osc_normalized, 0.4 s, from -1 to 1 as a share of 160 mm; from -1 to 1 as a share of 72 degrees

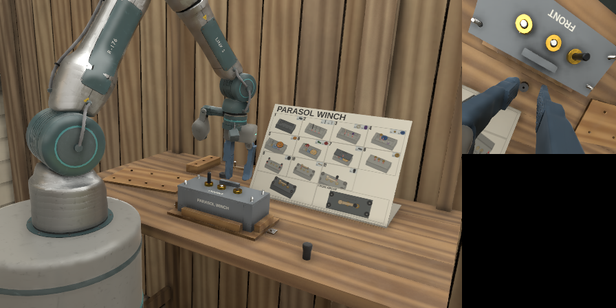R 484 -39 96, -2 3 -100, -43 90 4, 36. Base. Camera -322 -802 465, 70 66 -27, 70 -72 4

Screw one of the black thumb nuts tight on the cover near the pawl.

[0.183, 0.012, -0.202, -0.022, -0.011, 0.187, 0.21, 0.000, 0.000, 0.000]
